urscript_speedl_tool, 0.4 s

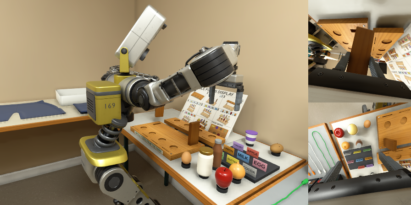R 281 178 737, 0 100 0, -54 0 84, 110. L 46 310 1249, 18 65 -74, 97 0 24, 55. Base. Camera 462, 1 24 97, 100 -3 0

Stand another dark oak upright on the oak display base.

speedl(in_tool([0.000, 0.000, 0.000, 0.00, 0.00, 0.00]), a=5) # right
rq_move(0) # right
speedl(in_tool([-0.035, -0.041, 0.049, -0.51, -0.34, -0.37]), a=5) # left
rq_move(150) # left
set_base([0.000, 0.000, 0.000])
